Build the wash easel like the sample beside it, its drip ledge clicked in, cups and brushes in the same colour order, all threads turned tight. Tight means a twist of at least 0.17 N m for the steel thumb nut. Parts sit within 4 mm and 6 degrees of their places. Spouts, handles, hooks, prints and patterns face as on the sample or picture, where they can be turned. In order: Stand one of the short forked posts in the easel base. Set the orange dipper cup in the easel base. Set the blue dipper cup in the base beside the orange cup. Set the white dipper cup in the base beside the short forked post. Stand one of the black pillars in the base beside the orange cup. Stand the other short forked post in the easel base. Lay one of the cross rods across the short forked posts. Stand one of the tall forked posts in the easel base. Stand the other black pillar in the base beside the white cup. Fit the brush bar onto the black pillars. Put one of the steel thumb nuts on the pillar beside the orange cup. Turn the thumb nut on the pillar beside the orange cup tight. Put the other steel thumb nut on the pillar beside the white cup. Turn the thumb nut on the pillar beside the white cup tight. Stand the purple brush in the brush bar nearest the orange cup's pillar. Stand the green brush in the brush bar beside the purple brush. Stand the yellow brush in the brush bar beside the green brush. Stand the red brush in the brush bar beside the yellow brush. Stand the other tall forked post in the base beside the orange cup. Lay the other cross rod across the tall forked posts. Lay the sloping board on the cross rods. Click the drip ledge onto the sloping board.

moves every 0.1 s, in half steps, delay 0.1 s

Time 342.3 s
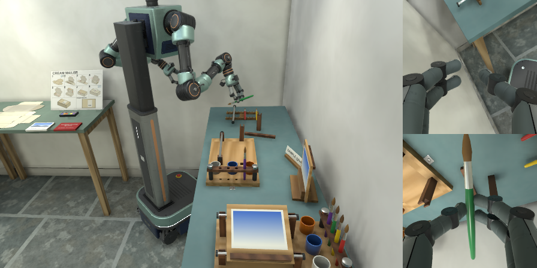C529 R542646602533588466557510581005t500489645i512511646m488512646e476614561 L455648708570570483446534423022t500520646i512481647m488481646e341597691

R485486402457452521500
R485494399457458527500
R485498402457462530500
R486500400455464533500
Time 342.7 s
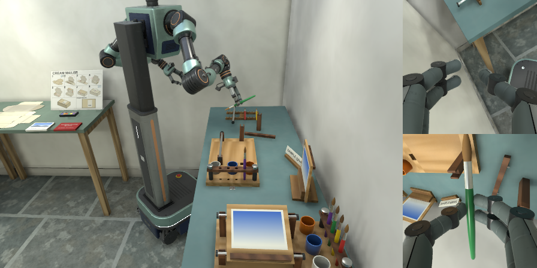C529 R539643582536581453524540588005t500489645i512511646m488512646e488592536 L455648708569570483446534423022t500520646i512481647m488481646e341597691

R485500408455466530500
R486500419458464517500
R485500430461460504500
R484498438463462501500
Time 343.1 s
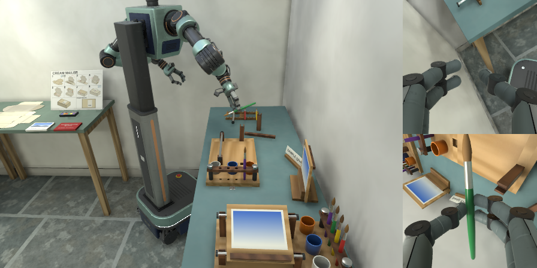C529 R537644562535570438492568573005t500489645i512511646m488512646e502569528 L456648708569570483446534423022t500520646i512481647m488481646e341596691

R484498435461468509500
R486500429457480524500
R488502423452490536500
R492500421452498543500
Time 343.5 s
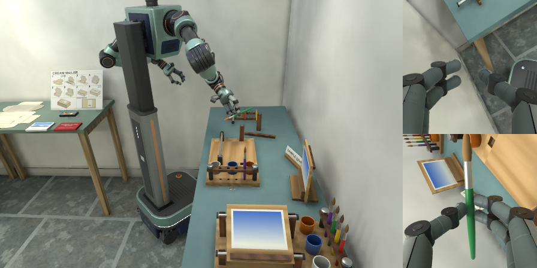C529 R534643550547557432475582552005t500489645i512511646m488512646e493568524 L455648708570570483446535423022t500520646i512481647m488481646e341597691

R491500420453502547500
R489500419457504553500
R487500415460506555500t500518491i500483492m500483492
R487498412466508555500
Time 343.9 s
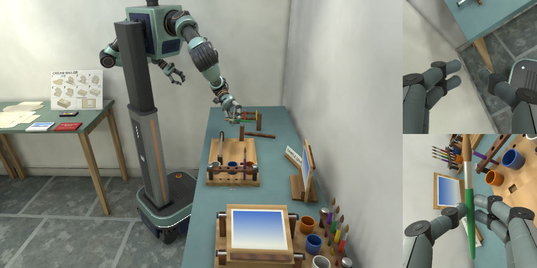C529 R531644531529542414444580520005t500489645i512511646m488512646e497566525 L456648708569570483446534423022t500520646i512481647m488481646e341597691

R487500406467512556500
R488500407469510557500
R487502406467508556500
R485502405467506553500
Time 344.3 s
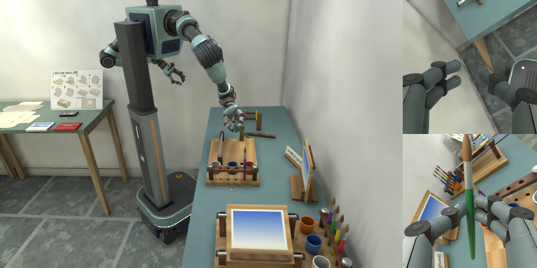C529 R529644512509528404417555508005t500489645i512511646m488511646e500564525 L456648708569570483446534423022t500520646i512481647m488481646e341597691

R482504402467504553500
R480508398471500557500
R484516406480498553500
R490526437488498540500
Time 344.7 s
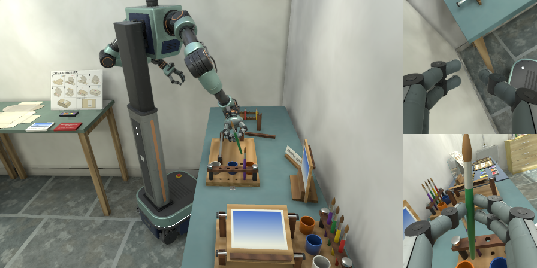C529 R526644494500509400403526503005t500489645i512511646m488511646e490573526 L455648708569570483446534423022t500520646i512481647m488481646e341597691

R496534471492498525500
R499524494495498512500
R499508502
R500500503
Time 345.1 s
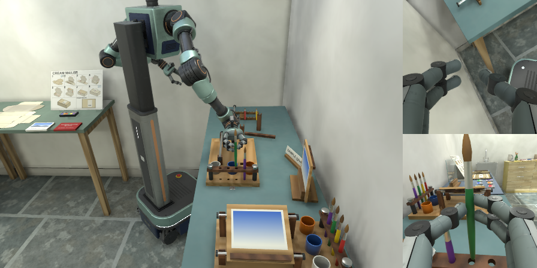C529 R523650482499500400400501501005t500489645i512511646m488511646e484583529 L455648708569570483446535423022t500520646i512481647m488481646e341597691

hold
hold
R503500500
R504500501
R504502501499500502500
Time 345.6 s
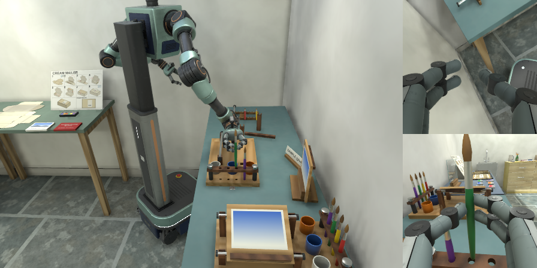C529 R524650482499500400400500501005t500489645i512511646m488511646e483583529 L455648708569570483446534423022t500520646i512481647m488481646e341597691

R503502503
R500504503
R499508502
R499522502
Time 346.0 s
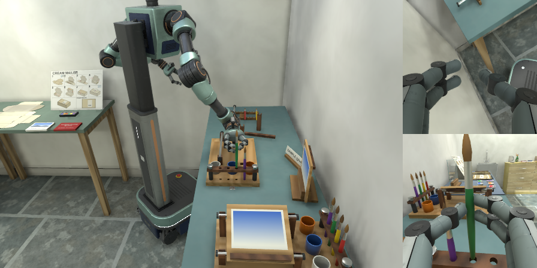C529 R525651482499499400400499501005t500489645i512511646m488511646e483585530 L456648708569570483446534423022t500520646i512481647m488481646e341597691

R499534502
R502542501
R500546500
R499548502
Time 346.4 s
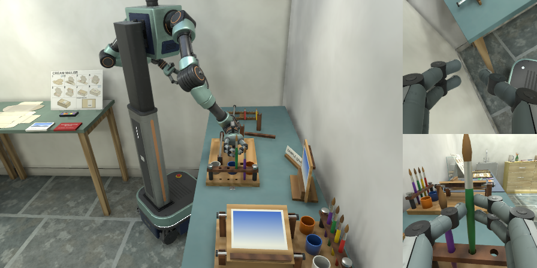C529 R524656482499499400400500501005t500489645i512511646m488511646e481592535 L455648708569570483446534423022t500520646i512481647m488481646e341597691

R497546503
R500544503
R500538503
R499522502
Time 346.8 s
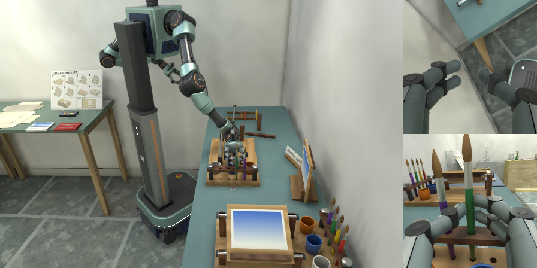C529 R524667482499499400400499501005t500489645i512511646m488511646e482601544 L455648708569570483446534423022t500520646i512481647m488481646e341597691

hold
hold
R500500500
Rt500513495i500487494m500487495
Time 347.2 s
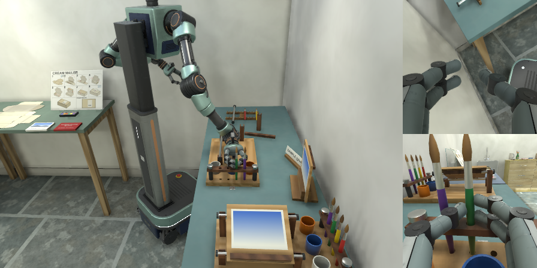C529 R524670482499499400400499501005t500489645i512511646m488511646e483604547 L455648708569570483446534423022t500520646i512481647m488481646e341597691

Rt500505498i500495498m500496498
Rt500499500i500501500m500501500
Rt500498500i500502500m500502500
Rt500497500i500503500m500503500
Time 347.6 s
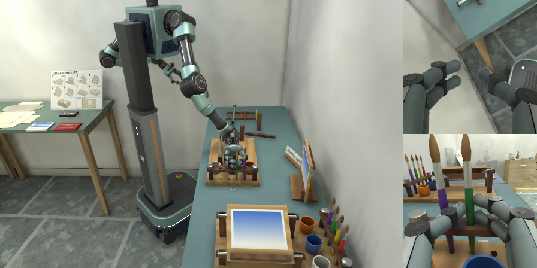C529 R525670482499499400400499501008t500487645i512512646m488513646e483604547 L455648708569570483446534423022t500520646i512481647m488481646e341597691

Rt500497500i500504500m500504500
hold
Rt500497500
Ri500502500
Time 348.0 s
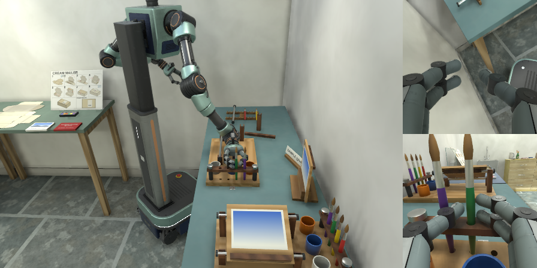C529 R524670482499499400400499501014t500484645i512516646m488516647e483604547 L456648708569570483446534423022t500520646i512481647m488481646e341597691

Rt500498500m500501500
R500498503
R500498513
R500498526
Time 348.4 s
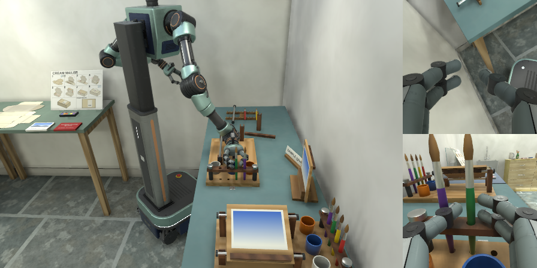C529 R524670482499499400400500501019t500482645i512518646m488518647e483604547 L455648708569570483446534423022t500520646i512481647m488481646e341597691

R499498530
R498498527
R499498517
hold
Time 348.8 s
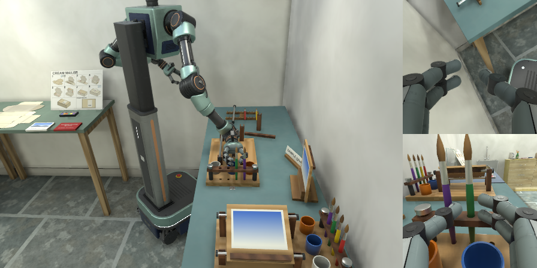C529 R524670487499499400400499501019t500481645i512518646m488518647e481604547 L455648708569570483446534423022t500520646i512481647m488481646e341597691

hold
hold
hold
hold
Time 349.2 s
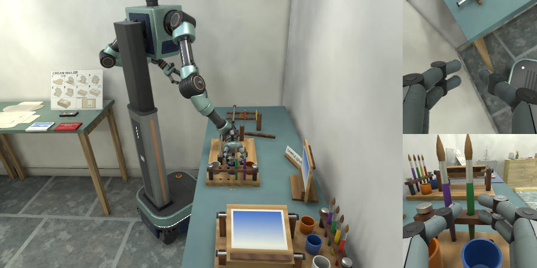C529 R524670488499499400400499501019t500481645i512518646m488518647e481604547 L455648708569570483446534423022t500520646i512481647m488481646e341597691

R500498503
R501498506
hold
hold
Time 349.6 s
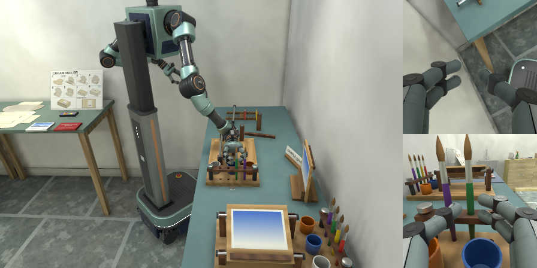C529 R525670489499499400400500501019t500481645i512518646m488518647e481604547 L455648708569570483446534423022t500520646i512481647m488481646e341597691

hold
hold
hold
R504480511504500485500t500499500i500501500m500501500
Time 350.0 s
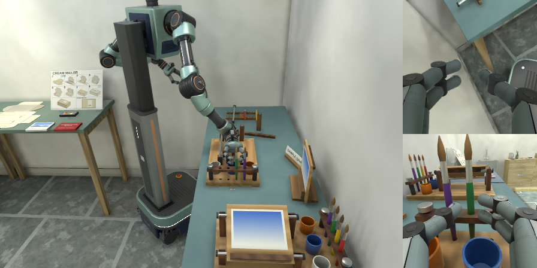C529 R525670489499499400400500501019t500481645i512518646m488518647e481604547 L455648708569570483446534423022t500520646i512481647m488481646e341597691

R510460526508500468500
R516438552514500452500t500499500
R521432575517500444500
R527442590521502440500
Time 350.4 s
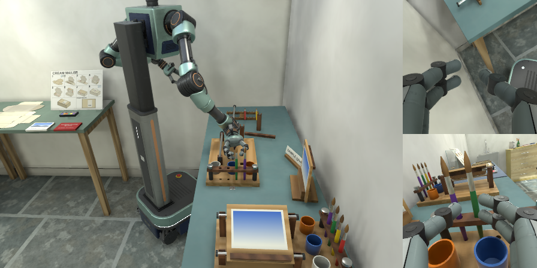C529 R526664494500505400402519501021t500481645i512519647m488519647e480598540 L456648708569570483446534423022t500520646i512481647m488481646e341597691

R531460598525504438500
R533476602531502440500
R531486598536498447500
R531492604539500444500
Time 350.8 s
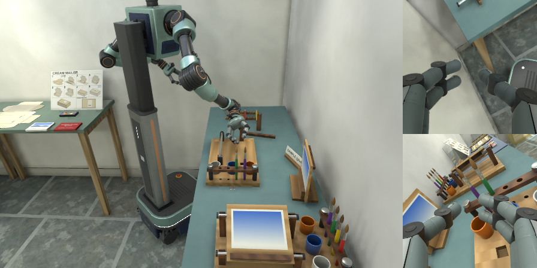C529 R532655513505522403418556509021t500480645i512519647m488519647e484589533 L456648708569570483446534423022t500520646i512481647m488481646e341597691

R532494606541506441500
R532496609541514441500
R535496609541518441500
R535498609541522443500
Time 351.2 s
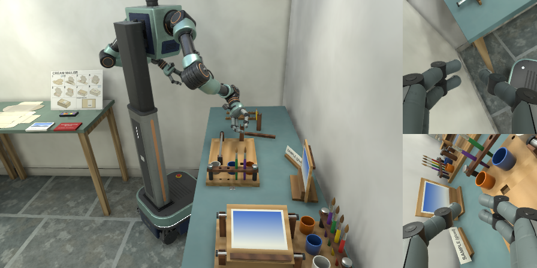C529 R539655535516545412447579531021t500480645i512519647m488519647e487588533 L455648708569570483446534423022t500520646i512481647m488481646e341597691

R536496610543526445500
R535496609543530447500
R533496608543532450500
R533498608544536453500
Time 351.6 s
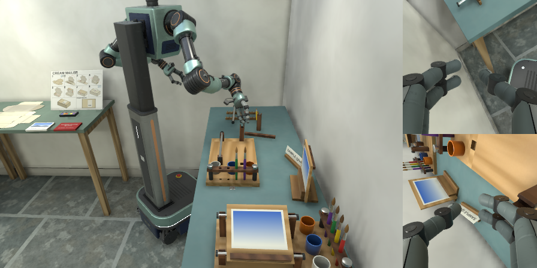C529 R546654555521560423483580558021t500480645i512519647m488519647e487598541 L456648708569570483446534423022t500520646i512481647m488481646e341597691

R533498608543538457500
R534498606543542460500
R535496609543544463500
R536496610542548465500
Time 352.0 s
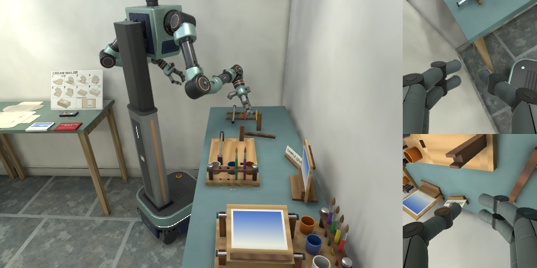C529 R554655580525576440529554579021t500480645i512519647m488519647e488609555 L456648708569570483446534423022t500520646i512481647m488481646e341597691

R535498609540548471500
R535498609539550475500
R535498609539552478500
R536498607535554482500
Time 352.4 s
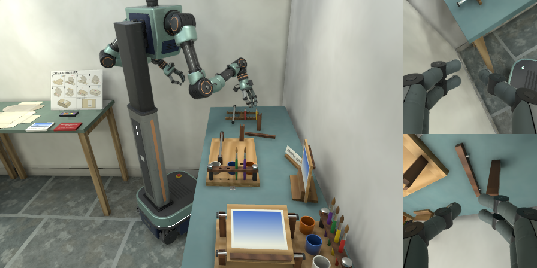C529 R561654603524586454564521574021t500480645i512519647m488519647e491617575 L456648708569570483446534423022t500520646i512481647m488481646e341597691

R536500607534554487500
R536506607529556493500
R534518606525558495500
R531536598526560493500
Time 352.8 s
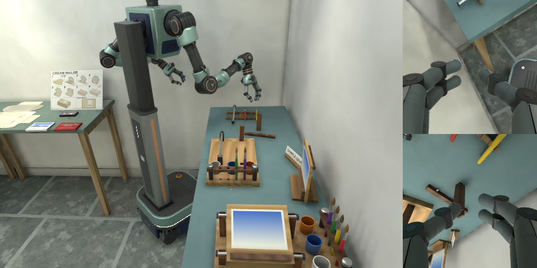C529 R568655623519592466587500550021t500480645i512519647m488519647e499619596 L456648708569570483446534423022t500520646i512481647m488481646e341597691

R527556590531560487500
R522576570530554486500
R518588554529548487500
R514584530522536492500
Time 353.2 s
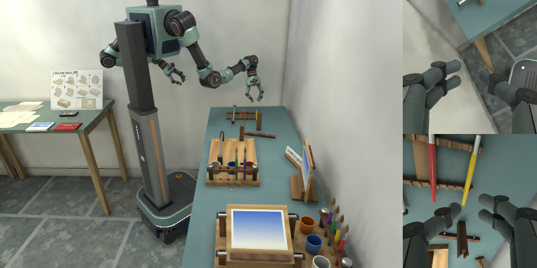C529 R575666645512597479599488504021t500480645i512519647m488519647e504616609 L456648708569570483446534423022t500520646i512481647m488481646e341596691

R511570512515526494500
R506542499508514496500
hold
hold
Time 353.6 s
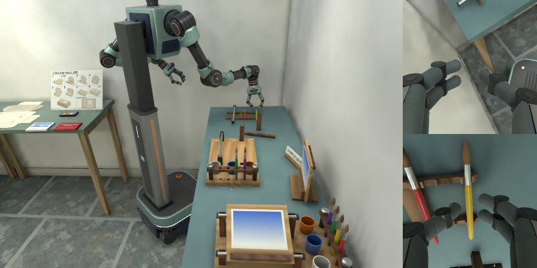C529 R577681650513598487597485483021t500480645i512519647m488519647e505615611 L456648708569570483446534423022t500520646i512481647m488481646e341596691

R498498499501500498500
R498498499
hold
R498502496
